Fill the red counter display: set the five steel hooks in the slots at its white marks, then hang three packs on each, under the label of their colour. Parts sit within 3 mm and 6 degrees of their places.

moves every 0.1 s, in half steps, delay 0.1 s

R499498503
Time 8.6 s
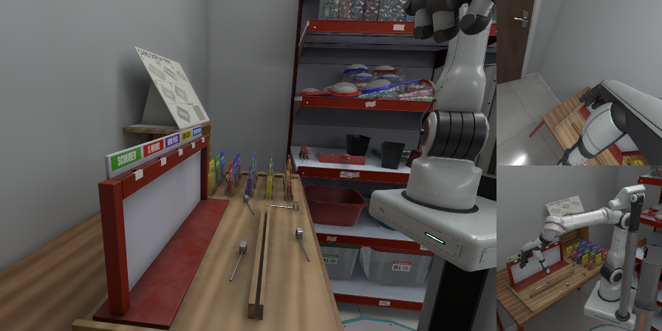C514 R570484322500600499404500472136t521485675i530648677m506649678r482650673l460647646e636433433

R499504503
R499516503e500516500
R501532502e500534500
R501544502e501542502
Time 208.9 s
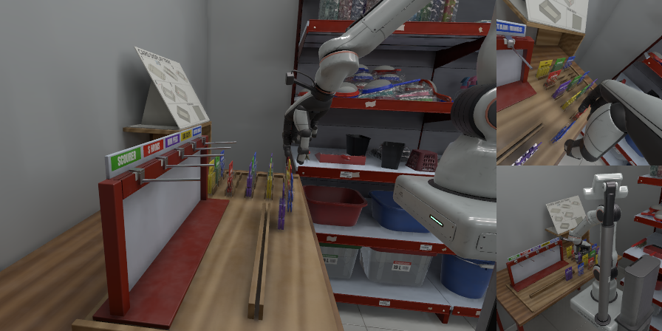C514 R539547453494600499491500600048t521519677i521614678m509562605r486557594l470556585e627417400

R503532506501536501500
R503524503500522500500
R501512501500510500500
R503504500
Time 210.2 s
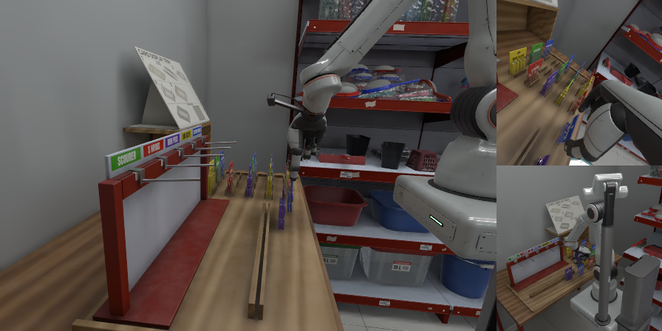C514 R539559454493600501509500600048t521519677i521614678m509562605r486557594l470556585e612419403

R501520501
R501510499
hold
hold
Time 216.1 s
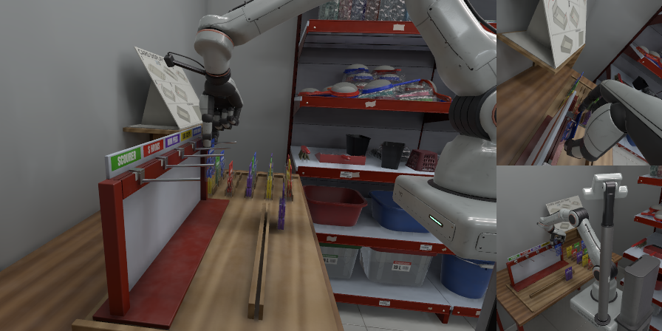C514 R476535452492600501510500599049t521518677i521614678m509563592r486560582l469558574e578436405

R503494500m500500509r500498508l500499505
R503488500m500499508l500500505
R501476504r500500503l500500502
R501464510m500500503r500500503l501500502
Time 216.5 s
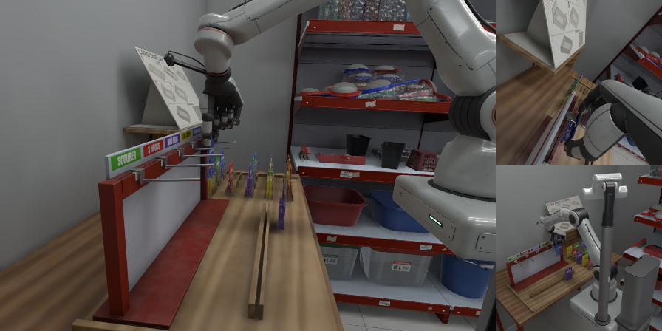C514 R476534452492600501510500599048t521518677i521614678m509562604r486557591l469557581e579436405

R503458530l501500502
R504460555500500503500l501500502
R503468581l500499502
R503478599500500503500
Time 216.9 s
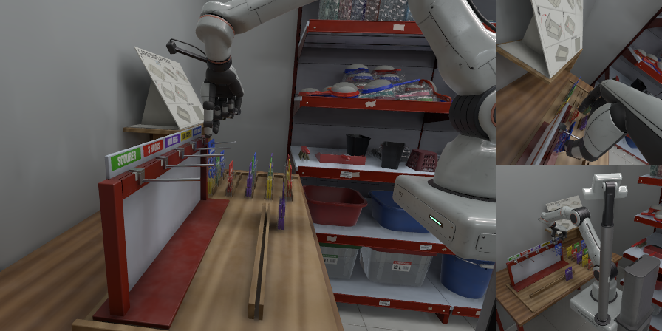C514 R476525461491600501510500599049t521518677i521614678m509562605r486557594l470557583e580435409

R502490611501498504500l500499501
R504500615501498504500
R504510612500500506500
R504516615503500506500
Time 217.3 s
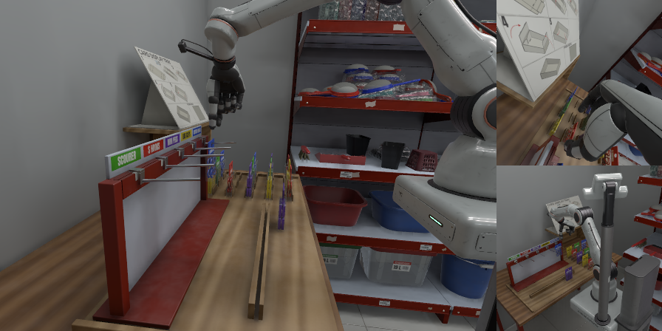C514 R476524485489599500509501600048t521518677i521614678m509562605r486557594l469555585e579438419

R504522612503500506500
R502528611503500506500
R504536609503500506500
R503542605503500506500
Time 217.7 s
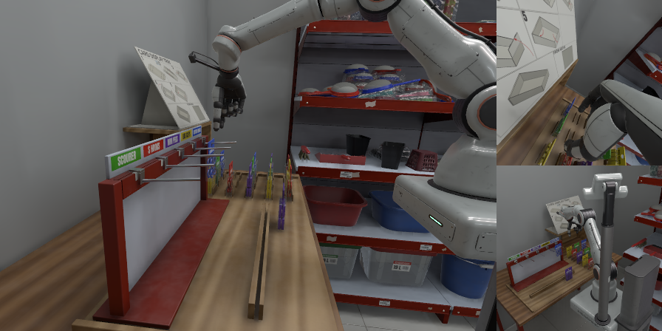C514 R476530510487599500509501600048t521518677i521614678m509562605r486557594l469555585e575447431

R503548602504502507500
R503556599504502507500
R504560585503500506500
R502560565503500506500
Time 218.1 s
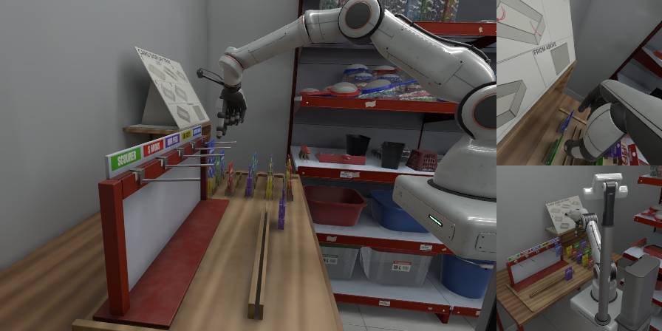C514 R476541533484599500509501600048t521518677i521614678m509562605r486557594l469555585e571459443

R501550543
R502534520
R501518504503500503500
hold
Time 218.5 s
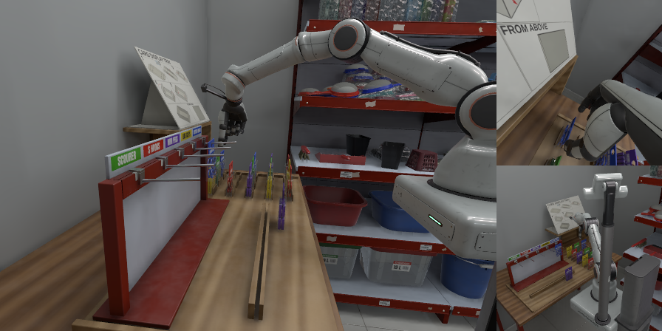C514 R476551542482598501509501600048t521518677i521614678m509562605r486557594l469555585e570465446

hold
R500498497
hold
hold
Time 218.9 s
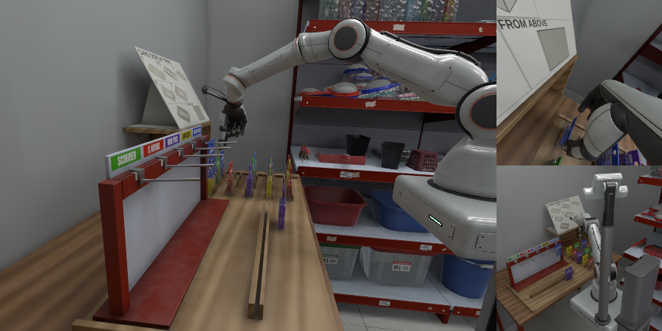C514 R476552542481598501509500600048t521518677i521614678m509562605r486557594l469555585e570465446

hold
R500496494
hold
hold
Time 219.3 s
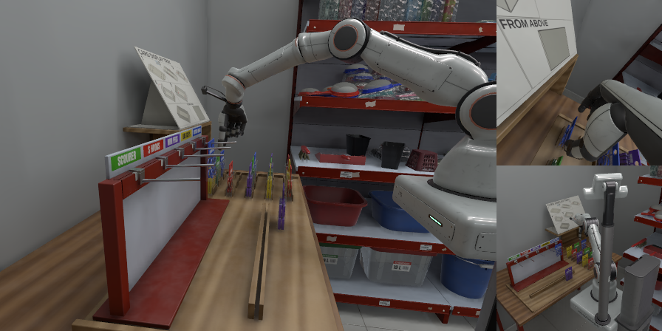C514 R476551541481598501509500600048t521518677i521614678m509562605r486557594l469555585e570465446

hold
R501506499
R501518499
R500528497
R500532497501498501500
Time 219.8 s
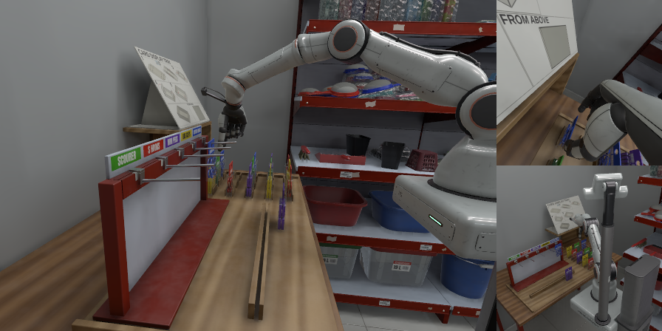C514 R476554541481598501509500600048t521518677i521614678m509562605r486557594l469555585e569467447

R501528499
R503518497
R503508497
hold
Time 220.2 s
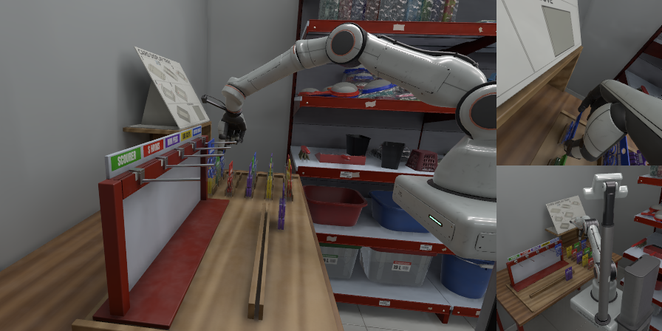C514 R476560541481598502508500600048t521518677i521614678m509562605r486557594l469555585e569468447

hold
hold
R503496497
R504496499
hold
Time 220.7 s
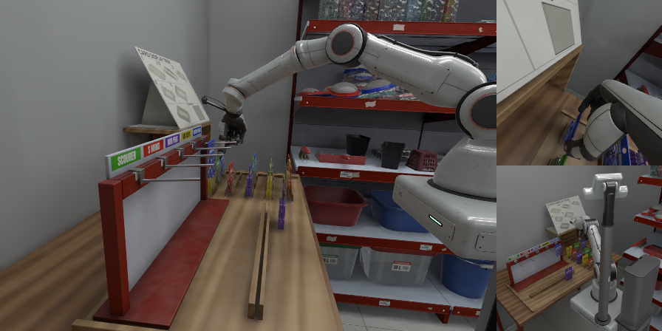C514 R476560541481598502508500600048t521518677i521614678m509562605r486557594l469555585e569468447

R503498497
hold
hold
Rt500503500i500497500
Rt500505500i500495500
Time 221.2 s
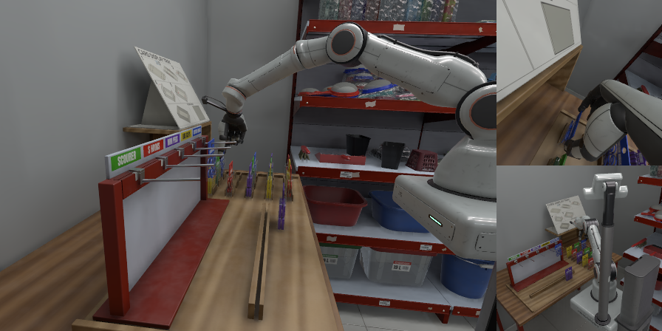C514 R476560541481598502508500600048t521519677i521614678m509562605r486557594l469555585e569467447

Rt500505500i500495500
Rt500505500i500495500
Rt500502500i500498500
Rt500505499i500494499m500500498r500500498l501500498
Rt501509499i501491499m500499495r500500496l501501496
Rt501510499i501490499r500500496
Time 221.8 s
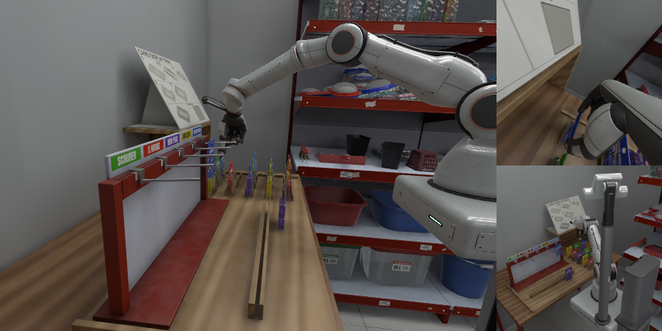C514 R476560541481598502508500600042t521522677i521609678m509562603r486557592l470556583e569467447

Rt500512499i501489499m500500495r500500496l501501496
Rm500500495r500500496l501501497
R501496499r500500496l501501497
R501488499t501511499m500500496r500501496l500501497
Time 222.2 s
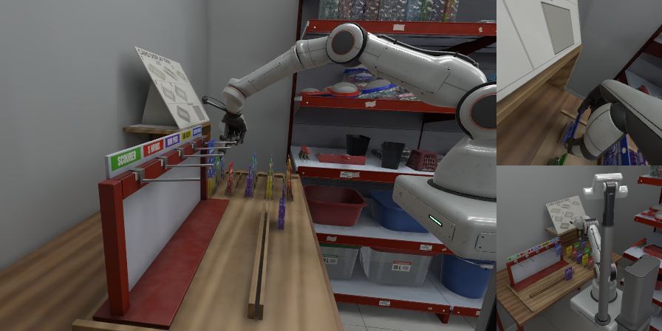C514 R476560541481598502508500600041t521523677i521609678m509561597r486557587l470557578e569468447

R503476497m500500496r499501496l500501497
R506458495
R513442491m500500496r499501496l500501497
R530430476
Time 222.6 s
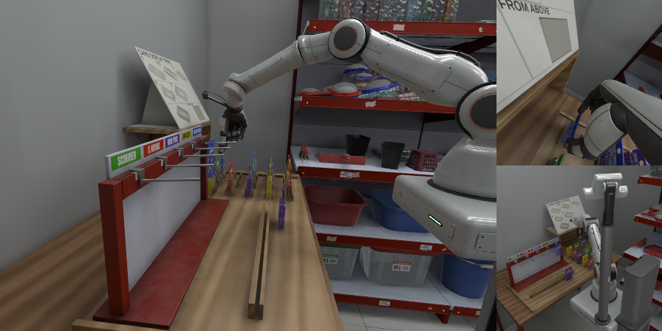C514 R477552540480598502508500600041t521523677i521609678m509562592r486558583l469558575e571463445

R546424461m500501497l500501497
R557424444m500502498r500502498
R563428430
R563438417
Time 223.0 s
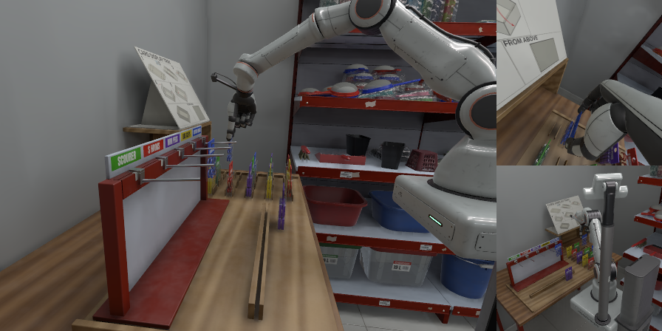C514 R489537529480598503508499600042t521523677i521609678m509563589r486560580l469559572e583443436

R559446407497502497500
R554456401
R548464395
R540474389
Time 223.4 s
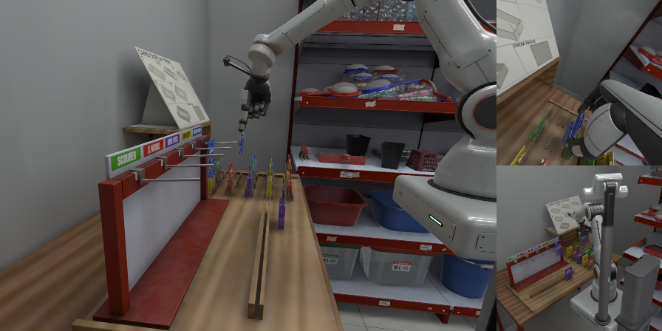C514 R500527508479598503509499600042t521523677i521609678m509564589r486560579l469559572e596428421

R535484386
R526492382
R519498381497500497500
R511508380
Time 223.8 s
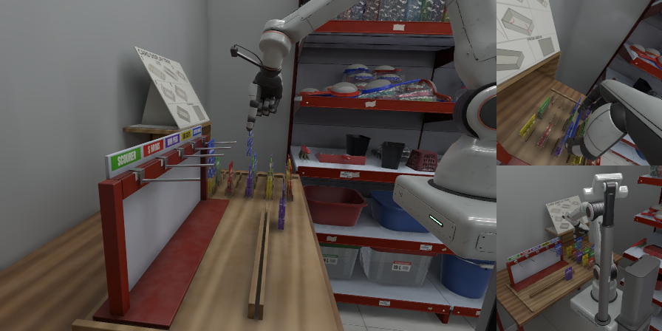C514 R506525483480598503509499600042t521523677i521609678m509564589r486560579l469559572e607422410

R504516381
R494520385
R485522393
R475522418
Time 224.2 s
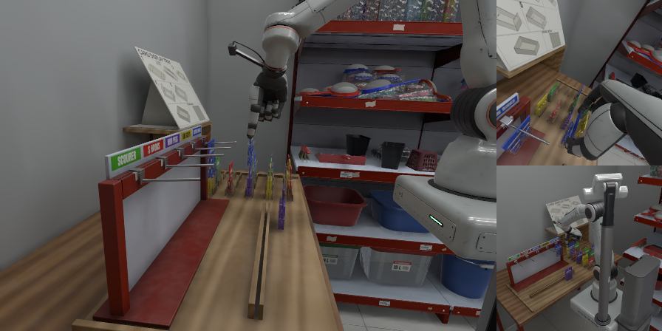C514 R505529458480598503510499600042t521523677i521609678m509564589r486560579l469559572e609420404

R469520442
R472512472
R479504489497500500500
R490500498
